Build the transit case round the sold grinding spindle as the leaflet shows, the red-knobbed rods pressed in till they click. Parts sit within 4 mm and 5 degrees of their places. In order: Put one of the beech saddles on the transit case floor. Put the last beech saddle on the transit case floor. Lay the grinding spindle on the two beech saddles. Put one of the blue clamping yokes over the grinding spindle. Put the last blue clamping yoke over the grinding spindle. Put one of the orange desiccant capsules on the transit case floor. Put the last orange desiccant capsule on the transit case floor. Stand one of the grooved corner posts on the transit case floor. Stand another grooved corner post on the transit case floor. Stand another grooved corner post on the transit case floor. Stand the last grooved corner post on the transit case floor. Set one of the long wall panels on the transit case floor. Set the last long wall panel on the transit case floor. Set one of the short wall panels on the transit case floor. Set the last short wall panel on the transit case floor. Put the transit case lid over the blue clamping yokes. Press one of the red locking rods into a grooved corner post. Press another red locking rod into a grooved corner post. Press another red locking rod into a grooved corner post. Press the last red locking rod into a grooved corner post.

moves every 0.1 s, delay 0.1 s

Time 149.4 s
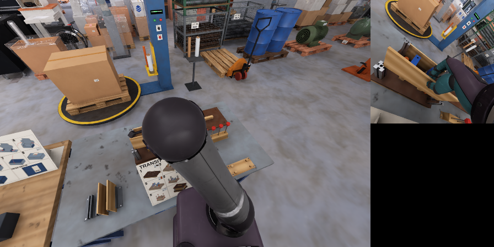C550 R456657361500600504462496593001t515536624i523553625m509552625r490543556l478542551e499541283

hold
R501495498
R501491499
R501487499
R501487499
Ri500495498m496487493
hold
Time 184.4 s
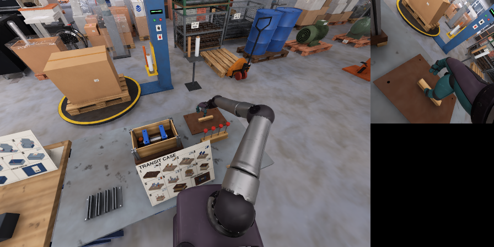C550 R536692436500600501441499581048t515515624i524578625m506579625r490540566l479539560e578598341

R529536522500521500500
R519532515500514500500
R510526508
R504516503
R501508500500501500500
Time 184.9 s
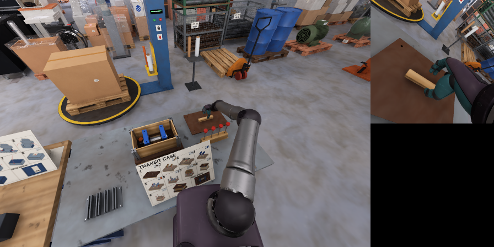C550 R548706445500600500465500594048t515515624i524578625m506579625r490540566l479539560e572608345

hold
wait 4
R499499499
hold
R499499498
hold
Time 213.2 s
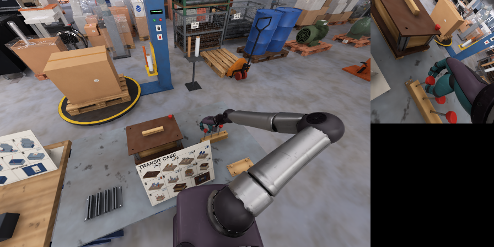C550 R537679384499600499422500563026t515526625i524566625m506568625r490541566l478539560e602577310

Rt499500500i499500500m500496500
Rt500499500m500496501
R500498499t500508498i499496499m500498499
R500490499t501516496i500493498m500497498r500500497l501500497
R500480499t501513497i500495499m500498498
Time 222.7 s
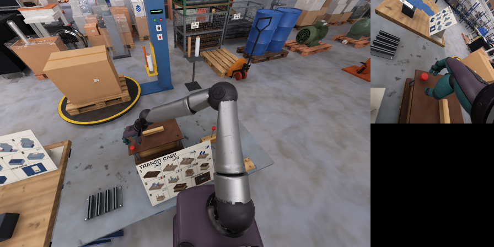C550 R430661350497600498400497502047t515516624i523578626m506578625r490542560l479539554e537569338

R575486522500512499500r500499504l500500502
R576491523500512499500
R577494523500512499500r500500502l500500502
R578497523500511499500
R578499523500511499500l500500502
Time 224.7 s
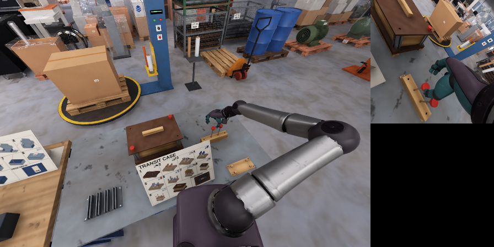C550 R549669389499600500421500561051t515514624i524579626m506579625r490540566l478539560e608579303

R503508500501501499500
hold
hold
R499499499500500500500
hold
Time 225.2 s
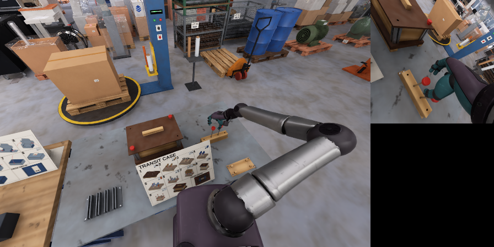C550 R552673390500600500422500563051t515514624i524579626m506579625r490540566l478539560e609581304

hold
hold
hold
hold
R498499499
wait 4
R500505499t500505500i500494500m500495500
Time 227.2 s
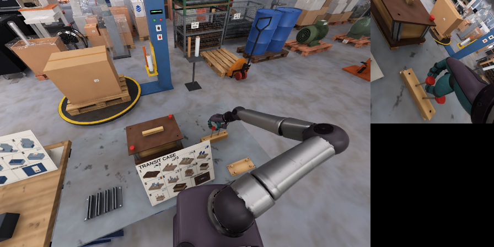C550 R551679390500600500422500562023t515526625i524563626m506564625r490540566l478539560e609585306

Rt500502500i499498500m500499500
Rt501510497i499496498m500497498r500500499l501500499
R500499499t502518495i499493497m500495497r500500497l501500497
R500492499t501515496i499493498
R500482499m500494498r500500497l501500497
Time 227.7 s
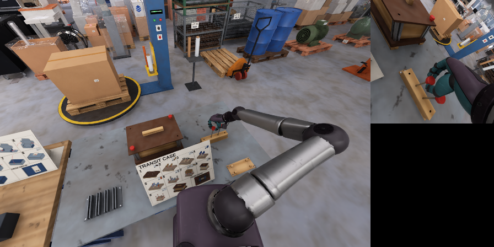C550 R551679390500600500422500562020t515528624i524562625m506563625r491540564l479539557e609584306

R499468499i498492498r499500497l501501497
R498457498t501514496m500493497
R493446497500499500500t501515496r500500497l500500498
R486439495500498500500t501516496i499491497l500500498
R472440492500496500500t501518495i499490497m500492497r500501497l500500498e487470490
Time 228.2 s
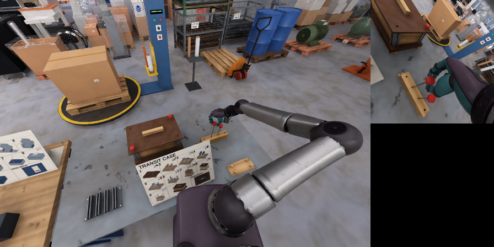C550 R550664389500600500422500562020t515527624i524562626m506563625r490540560l479539554e608577302

R459445488500494500500t502519495l500501498
R449452485500492500500r500501498
R443456484500491500500m499491496r500501498l500501499
R439461483500490500500l500501499
R437464482500490501500
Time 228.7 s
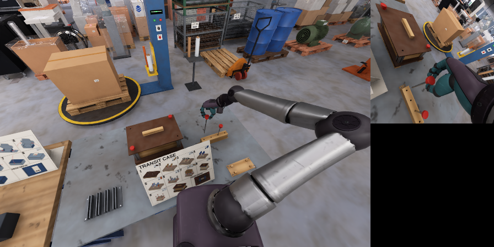C550 R532643385500600501416500554019t515528624i525561626m506563625r490542557l479541551e601565300

R435469481500490501500r499501499l500501500
R435472481500490501500
R434476481500490500500e474489518
R435481482500490500500e473492520
R441490483500491500500e475495522
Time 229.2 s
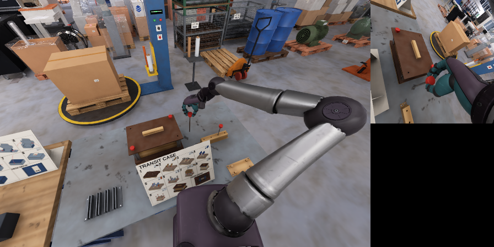C550 R506631377500600501409500541019t515528624i524561626m506563625r490543556l478542551e590557304

R450500486500492501500e477498521
R467509490500494501500
R483515494
R494512496
hold
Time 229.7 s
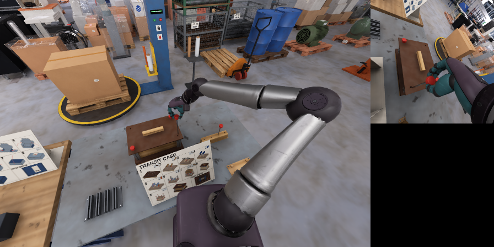C550 R490632373500600500406500533019t515528624i524561626m506563625r490543556l478542551e582556312

hold
hold
R501500499
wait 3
R501499499
hold
hold
R501500499
R501501498
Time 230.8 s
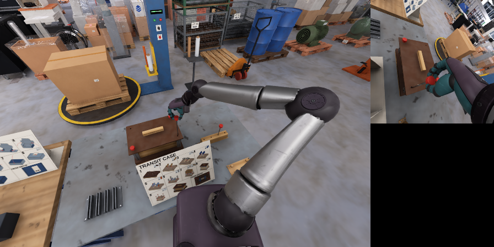C550 R489633373499600500406499533019t515528624i524561626m506563625r490543556l478542551e582556312

R500501498499500501500
R500502498
R500502499
R500503499
R500504499
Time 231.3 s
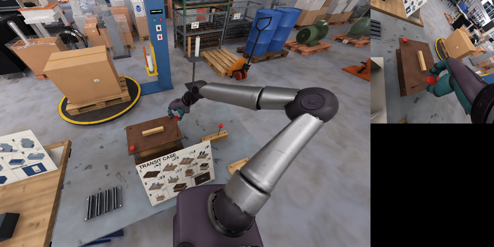C550 R489634373498600499406499533019t515528624i524561626m506563625r490543556l478542551e582557313

R500505499
R500505499
R500505499
R501504498
hold
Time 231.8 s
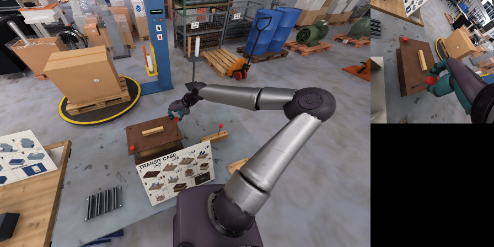C550 R489637373498600499406499533019t515528624i524561626m506563625r490543556l478542551e582558314

hold
hold
hold
R500507500t504527490i497485494m500487494
R500516500t504532487i496483493m499485493
R500530500t504534486i496481493m499484493
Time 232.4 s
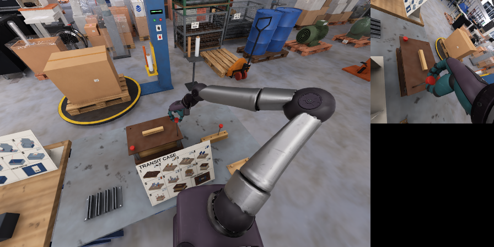C550 R489639373498600499406499533018t515528624i524561625m506562625r490543556l478542551e582559315

R501541500
R501551499
R501556499
R501557498
R501554499
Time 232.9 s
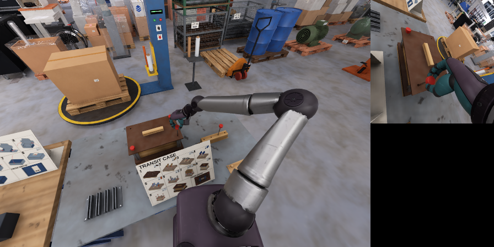C550 R489657373498600499406499533018t515528624i524561626m506562625r490543556l478542551e581564321

R501545498
R500535499
R500525499
R500519499
R501515499
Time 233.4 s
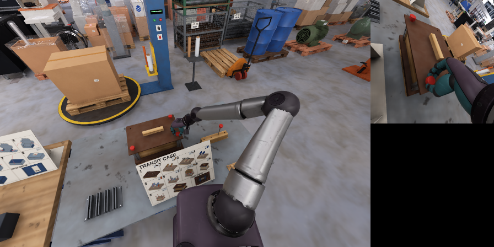C550 R489674373498600499406498533018t516528624i524561626m506562625r490543556l478542551e579572329

R502517499
R501517500
hold
R502509500
R502501499
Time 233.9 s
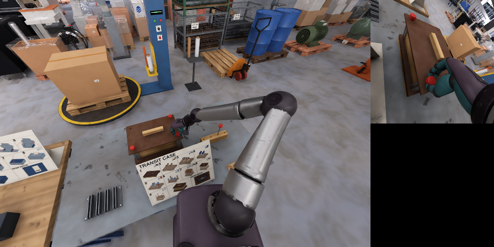C550 R489674374498600500406498533018t516528624i524560626m506561624r490543556l478542551e578573331

R502497499
R502495499e504499497
R501495499e502500499
Re502500499
hold
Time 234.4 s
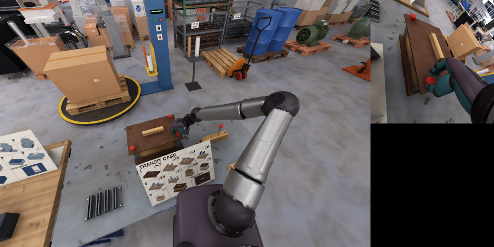C550 R489674373498600499406499533018t516528624i524561626m506562625r490543556l478542551e579572329

hold
R501495500t502526491i498486495m500487494
R501493500t501509498i499495499m500496499
R501486499t500499500i500501500m500501500
R503476500t500497500i499503500m499503500
R513467502500503499500t500495499i499505499m500505499
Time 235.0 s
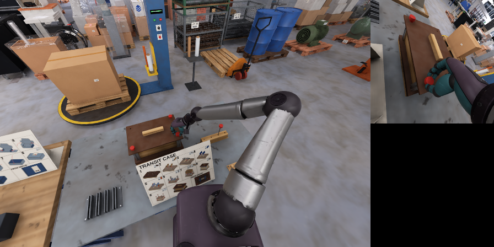C550 R489671373498600499406498533021t516527625i524563626m506563626r490543556l478542551e580571328

R526463506500506499500t499485500i500517499m500516500r500500503l501498502
R544466511500511500500t499488500r500499504l500499503
R560472515500515500500t499493500r500498507l501498506
R570482518500518500500i500503500r500499504l500500504
R575489520500520500500r500501503l500500502
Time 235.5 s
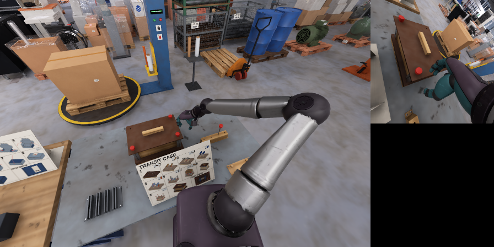C550 R504658377499600500411499545050t515514624i524579625m506579626r490541562l478540556e587564317

R576497520500520499500r500500502l500500502e526499469
R576501520500520499500r500500502
R576506520500520499500
R576510520500519499500r500500501l501500501
R575515520500519499500r500499501
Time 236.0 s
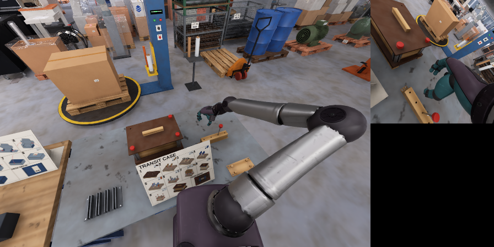C550 R536658386499600500427499568051t515514624i524580625m506579626r490541565l478540558e597564304

R572520519500518499500
R563524516500517499500r500499501
R552528513500514499500l500499501
R535528509500510499500
R520525505
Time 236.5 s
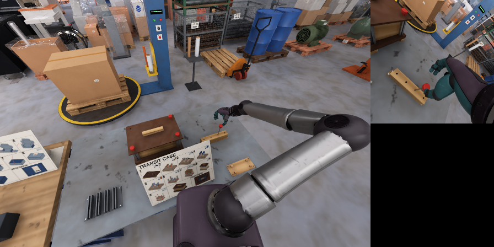C550 R563668394500600500447500584051t515514624i524580625m506579626r490540566l479539560e604570301

R508517501
hold
R500502499501500500500
hold
hold
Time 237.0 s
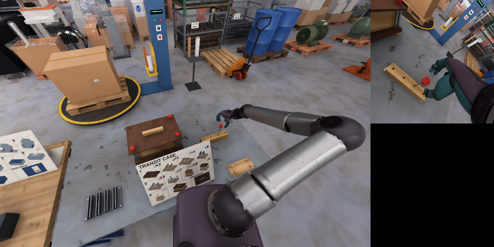C550 R566673395500600500448500585051t515514624i524580625m506579626r490540566l479539560e605572302

hold
hold
hold
R498499499
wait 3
R499504499t500505500i500495500m501495500
R499510498
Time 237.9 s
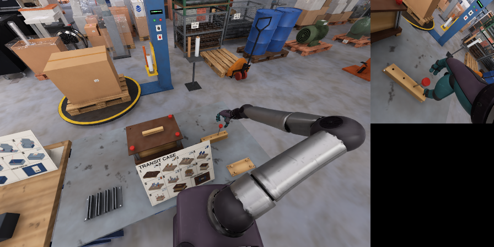C550 R565673395500600500448500585051t515514624i524580625m506579626r490540566l479539560e604572303

R499515498t500505500i500495500m500495500
R499516499t500504500i500495500m500494500
R500513499t500504500i500495500m500494500
R500508499t500504500i500495500m500494500
R500504499t500504500i500495500m500494500
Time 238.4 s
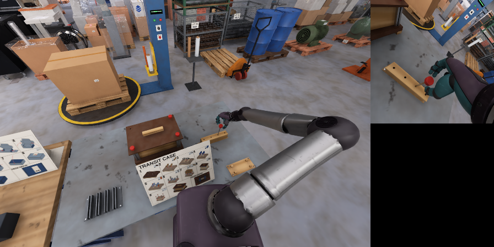C550 R565678395500600500448500585035t515521624i524571625m506570626r490540566l479539560e605575305

Rt500504500i500495500m500494500
Rt500504500i500495500m500494500
Rt500504500i500495500m500494500
Rt500499500i500495500m500499499
Ri500495500m500500499
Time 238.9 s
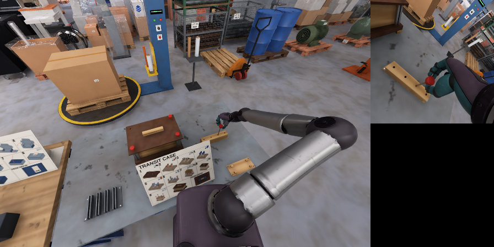C550 R565679395500600500448500585023t515525625i524564625m507562626r490540566l479539560e605576305

hold
R500498499t501510498i500498499m500495499r500500499l500501499
R499491499t501517497i499496498m499492498r500500497l501500497
R499481499t501512498i499498499m500495499l501501497
R499467498t500511498i499495499m500494498r500500497
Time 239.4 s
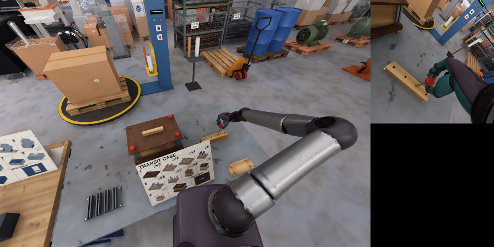C550 R565679395500600500448500585020t515526624i524561625m506561626r490540565l479539559e605575305

R498455498t500512497i499494498m500493497r500500497l501500497
R489445498t500513496i499493497m499492496l500500498e489473484
R476441498499499500500t501515496r500500497l500500498
R459445497499497500500r500501497l500500498
R446452497499496500500t501517495i499493498m500491496l500501498
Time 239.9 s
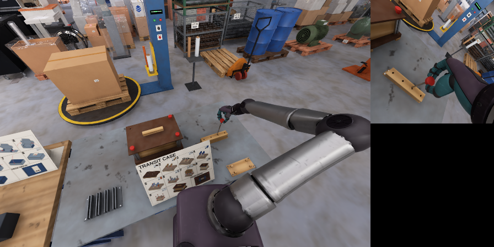C550 R562661395500600500448500585020t515526624i524561625m506561625r490540561l479540555e601566299

R436460496500496500500t501519495i499492498r500501498l500501498
R432466496500496500500r500501498l500501498
R429470495500496500500m499490496
R428472495500496501500i498492497r500501499l500501499
R427474495500495501500
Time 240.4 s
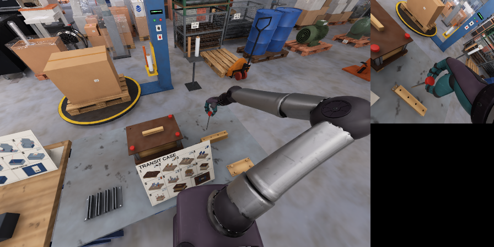C550 R538644394500600500443500582019t515526624i524560625m506561625r490541557l478541551e587552300

R427476495501495501500
R427478495501495500500r499501499e462487513
R427479495500496500500e462489514
R426480495500496500500
R426481495500496501500
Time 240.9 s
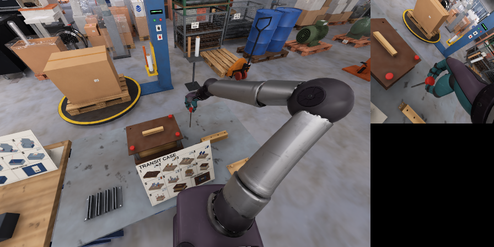C550 R507634392500600500438500578019t515526624i524560625m506560625r490542556l478542551e571545305

R426482495501495501500
R426483495501495501500
R426484495501495500500
R425486495500495500500
R425487495500495500500e458509521
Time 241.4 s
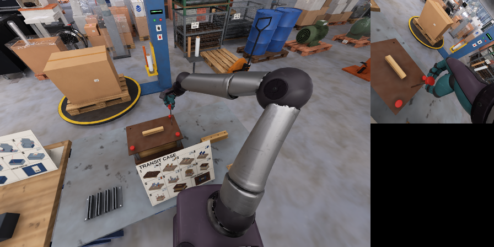C550 R473627390500600500432500574019t515526624i524560625m506560625r489542556l478542551e551544313

R425489495500496501500e458513522
R426490495501496501500e456515522
R426492495501496501500
R426494495501495500500
R425498494501495500500
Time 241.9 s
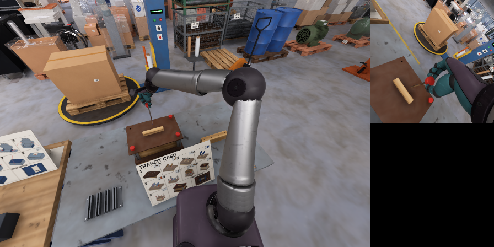C550 R445623389499600500428500570019t515526624i524560625m506560625r489542556l478542551e536549320

R426502494501495500500
R428507494501496501500
R438515495501496501500
R451522496
R470525497
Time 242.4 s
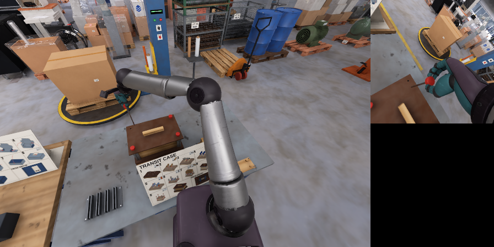C550 R413626387499600500423499564019t515526624i524560625m506560625r489542556l478542551e511562327

R486523498500499501500
R496515499e495511506
R500507499e499507505
Re499505503
hold
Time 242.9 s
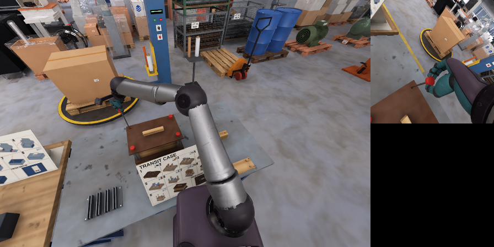C550 R407633386499600500422499563019t515526624i524560625m506560625r489542556l478542551e508566329

hold
hold
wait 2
R503498499t500519495m500490495r500501500
R504498499
hold
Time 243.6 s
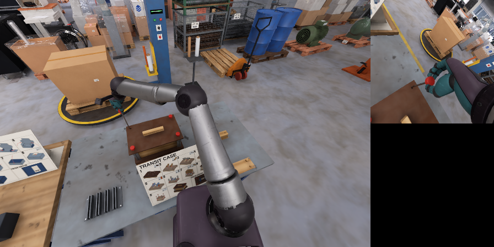C550 R407633386499600500422499563019t515526624i524560625m506560625r489543556l478542551e508566329

hold
hold
R500499499501500498500
R499500499501500497500
hold
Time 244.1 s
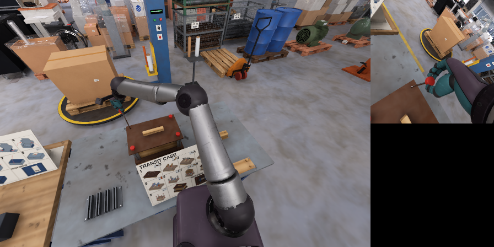C550 R407633387500600501422499563019t515526624i524560625m506560625r490543556l478542551e508566329

R500501499
R501503499
R502504499
R501506499
R501505499
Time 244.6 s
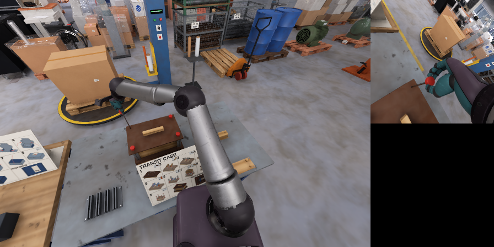C550 R407635387501600501422500563019t515526624i524560625m506560625r490543556l478542551e506567329

R501504499
hold
hold
hold
R502507499t501523493i498491497m500488494
R502516499t502532488i498486495m499484492
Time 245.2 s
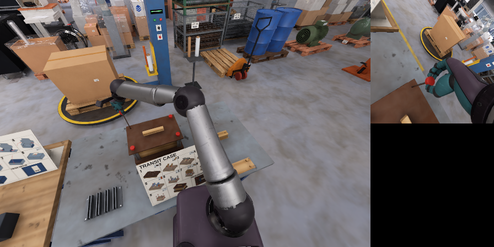C550 R407636387501600501422500563019t515526624i524560625m506560625r490543556l478542551e506567329

R502530499t503533487m499483492
R501540499t503534486i497485494m499482491
R501550498i496484494
R501555498
R501556498e489524510
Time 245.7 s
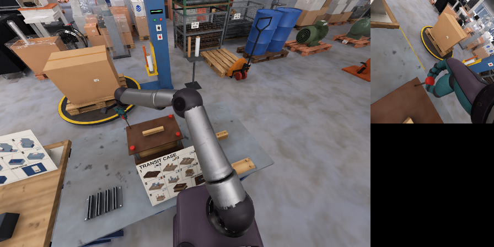C550 R407649387501600501422500563018t515527624i523560625m508561625r490543556l478542551e505571331

R501553498e489525510
R502544499500500500500
R502535498
R502525498
R501518498
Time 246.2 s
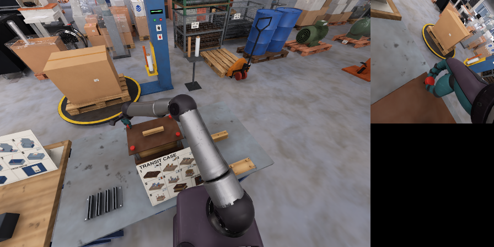C550 R407670387502600501422501563018t515527624i523560625m508560625r490543556l478542551e501580334

R502515499
R502514498
R502516498
R502515498t504535486m497483492
R502507498
